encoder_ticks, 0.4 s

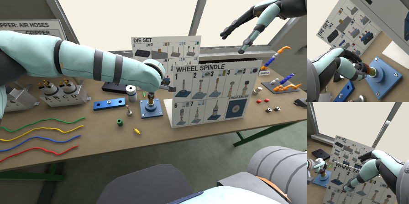R joints 126 119 -76 125 -95 88 -142, 378 -313 385, 12 46 -88, 97 -26 0, 81, tips 13 -10 103, 18 89 104, 3 90 105. L joints 117 22 -94 97 91 -80 118, 469 -116 131, 0 0 -100, -98 22 0, 31, tips 11 -17 105, 21 -61 105, 6 -61 106. Torso joints 226. Base. Head -15 44. Camera 146 -25 492, 59 -19 -79, -26 -96 4
3485,3398,1178,3472,963,3051,431,81,13,-10,103,18,89,104,3,90,105,3380,2303,983,3149,3081,1136,3394,31,11,-17,105,21,-61,105,6,-61,106,226,0,0,2048,1873,2546

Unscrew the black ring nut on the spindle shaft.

3485,3401,1177,3471,964,3051,428,81,13,-10,103,18,89,104,3,90,105,3216,2407,1116,3128,3134,1412,2540,32,13,-19,105,20,-61,105,6,-60,106,226,0,0,2048,1874,2546
